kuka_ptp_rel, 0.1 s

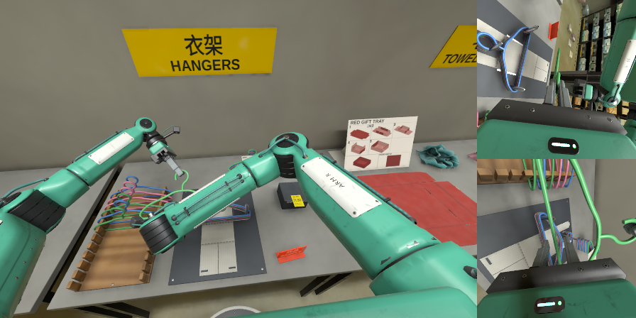R joints 82 -7 -108 104 41 -94 27, 469 154 185, 64 0 -77, 77 1 64, 30. L joints 66 34 -65 70 125 -105 -32, 589 162 276, -62 -58 -53, -65 -1 76, 6. Torso joints 755. Base. Camera 139 -7 743, 73 -8 -68, -11 -99 0

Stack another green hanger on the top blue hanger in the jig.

R: PTP_REL {A1 0.00, A2 0.15, A3 0.05, A4 0.16, A5 -0.10, A6 0.09, A7 0.12}
R: GRIP(0.0)
L: GRIP(0.0)
